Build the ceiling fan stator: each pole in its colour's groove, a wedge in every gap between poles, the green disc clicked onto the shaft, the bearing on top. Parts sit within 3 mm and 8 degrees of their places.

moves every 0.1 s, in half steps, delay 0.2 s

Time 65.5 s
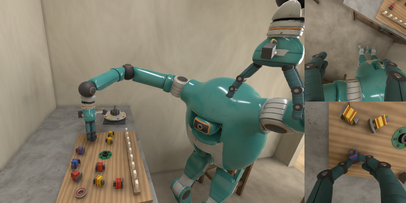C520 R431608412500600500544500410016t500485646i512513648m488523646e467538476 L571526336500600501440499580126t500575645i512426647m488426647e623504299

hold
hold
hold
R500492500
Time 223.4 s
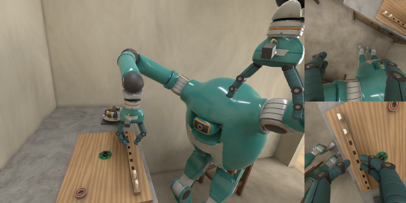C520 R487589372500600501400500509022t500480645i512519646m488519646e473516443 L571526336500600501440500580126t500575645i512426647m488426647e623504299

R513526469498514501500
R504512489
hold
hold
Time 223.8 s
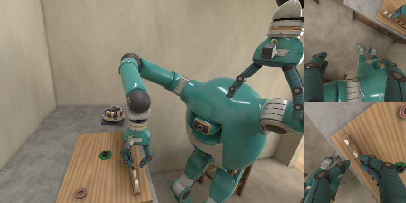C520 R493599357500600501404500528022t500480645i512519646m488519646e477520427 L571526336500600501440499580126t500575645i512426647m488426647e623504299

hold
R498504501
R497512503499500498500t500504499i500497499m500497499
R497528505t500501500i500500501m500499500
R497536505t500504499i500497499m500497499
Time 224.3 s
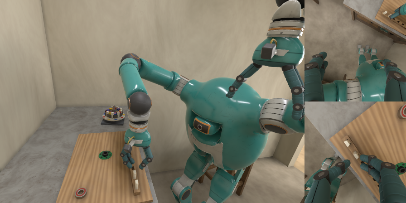C520 R493600357500600500404500528022t500480645i512519646m488519646e477520426 L571526336500600501440499580126t500575645i512426647m488426647e623504299

R497530503t500501501i500499501m500498501
R498518501t500502500i500498500m500499500
R500508500t500500501m500499501
hold
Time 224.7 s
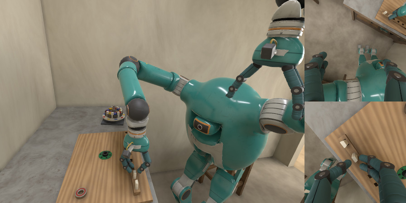C520 R492606358500600500404500528016t500483645i512517646m488517646e476523426 L571526336500600501440499580126t500575645i512426647m488426647e623505299

hold
Rt500505500i500496500
hold
R500500500t500505500i500496500
Rt500503500i500495500
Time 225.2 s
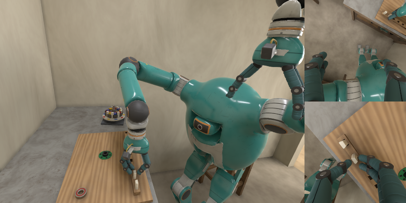C520 R492607358500600500404500528015t500484646i512515646m488516647e476524426 L571526336500600501440499580126t500575645i512426647m488426647e623505299

Ri500495499
Ri500495499
Ri500494498
Rt500502500i500494498
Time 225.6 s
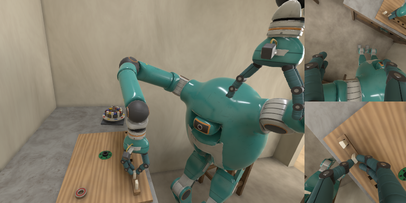C520 R492607358500600500404500528007t500489646i512510647m488516647e476524426 L571526336500600501440499580126t500575645i512426647m488426647e623505299

Ri500494498
Rt500503499i500493498
Rt500504498
Rt500505497i500493497
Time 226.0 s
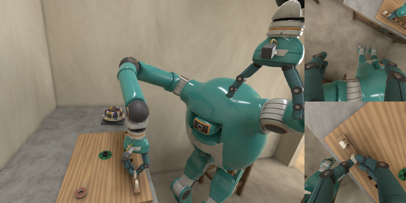C520 R492607358500600500404500528007t500488646i512508646m488516647e476524426 L571526336500600501440499580126t500575645i512426647m488426647e623505299

Rt500504499i500497499
R500492500i500498499
R500476500500498500500t500503499
R498448504i500496499
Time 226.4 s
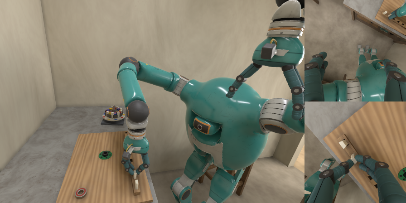C520 R492607358500600500404500528006t500489646i512508646m488516647e476524426 L571526336500600501440499580126t500575645i512426647m488426647e623505299

R494422512500494500500t500502499i500496498e504460527
R481418536500478500500i500495498e497458551
R469428564500464500500e486470575
R456454592500450500500e477488601
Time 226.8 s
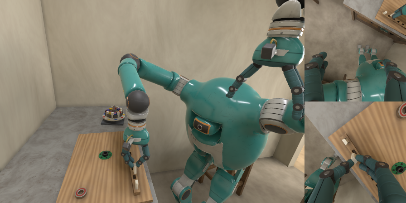C520 R492596359500600499403500526006t500489646i512509647m488516647e476519429 L571526336500600501440499580126t500575645i512426647m488426647e623504299

R447480607500440500500e475504613
R444496612502436499500e480514619
R443500613502434499500e489518620
R445502614500436500500e499522617
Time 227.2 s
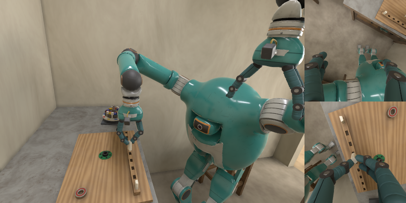C520 R483586377500600499400500491006t500489646i512508647m488516647e472516450 L571526336500600501440499580126t500575645i512426647m488426647e623505299

R444500612500436500500e511518615
R444502615501434502500
R444500612501434502500
R444500612500436500500
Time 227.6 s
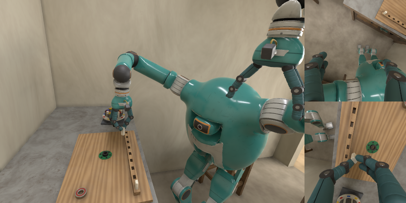C520 R471586402501600499416500446006t500489646i512508647m488516647e472520477 L571526336500600501440499580126t500575645i512426647m488426647e623505299

R443500613500436500500
R443500613501434502500
R444500612501434502500
R446500611500434500500
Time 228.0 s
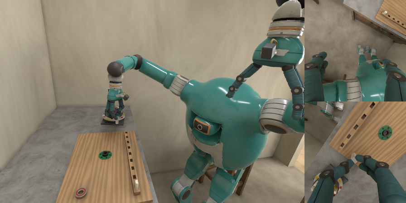C520 R459586427500600499451499413006t500489646i512508647m488516647e479525499 L571526336500600501440499580126t500575645i512426647m488426647e623505299

R446500611500436500500
R443500611501434502500
R443500611501434502500
R446504611501436502500
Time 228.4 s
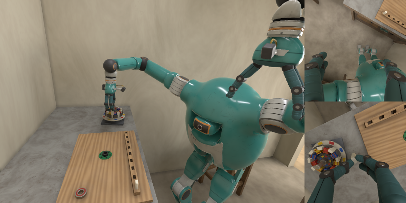C520 R447586452501600499497499400006t500489646i512508647m488516647e489529513 L571526336500600501440499580126t500575645i512426647m488426647e623505299

R449508603501442502500e520510522
R462512577501454502500
R474516547501470502500
R488514523501486502500
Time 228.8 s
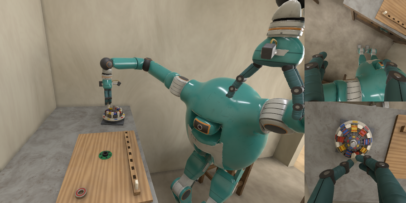C520 R435587476501600500541500409006t500489646i512508647m488516647e495530520 L571526336500600501440499580126t500575645i512426647m488426647e623504299

R495504507500494500500
hold
hold
R502500499501502502500
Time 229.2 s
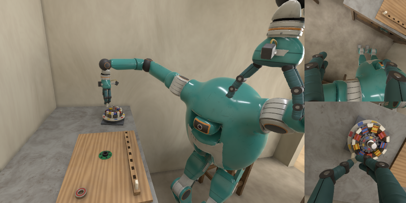C520 R432589483500600500554500416006t500489646i512508647m488516647e495531520 L571526336500600501440499580126t500575645i512426647m488426647e623504299

R503500497
R506500498501502502500
R507500497
R505500496500502500500
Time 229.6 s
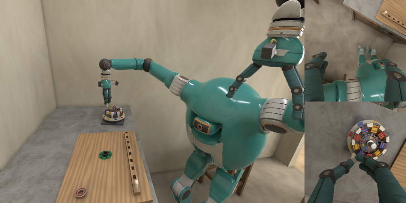C520 R432589482500600500554500416006t500489646i512508647m488516647e496531521 L571526336500600501440499580126t500575645i512426647m488426647e623504299

R503502497500502500500
R502510499
R502520499
R500526500
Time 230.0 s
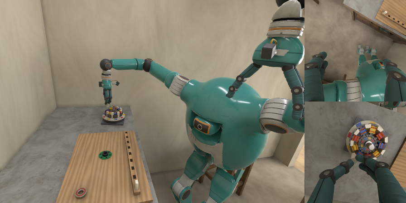C520 R433589482499600501552501415006t500489646i512508647m488516647e496531521 L571526336500600501440499580126t500575645i512426647m488426647e623504299

R500530500
R500530500500498500500
R502526499500494500500
R502518499500494500500
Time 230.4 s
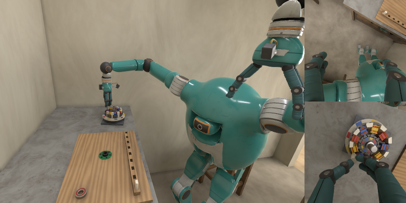C520 R433595482500600501552501415006t500489646i512508647m488516647e496531521 L571526336500600501440499580126t500575645i512426647m488426647e623504299

R500510500500494500500
hold
Ri500497499
hold
